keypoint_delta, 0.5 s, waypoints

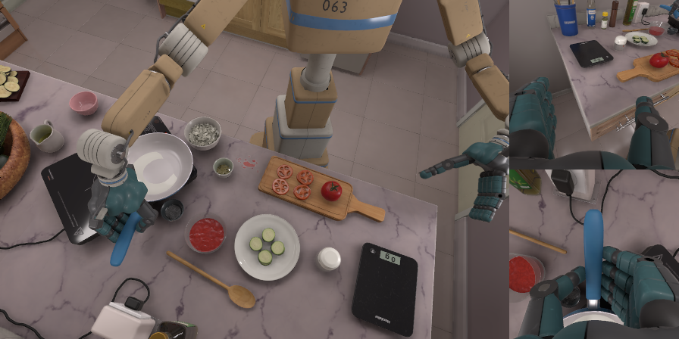R -302 762 236, -4 95 -30, -99 0 13, 23, tips 0 -26 179, 43 23 183, 14 23 183, -14 23 183, -43 23 183. L 655 771 354, -61 52 -60, -71 -3 70, 156, tips 0 97 180, 43 -93 183, 14 -93 183, -14 -93 183, -43 -93 183. Camera 879, 4 88 48, 100 -5 0

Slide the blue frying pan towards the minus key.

R548499503510499512539500491t500519493i500492498m500491498r500490496l500492497 L500500501501500499501499499
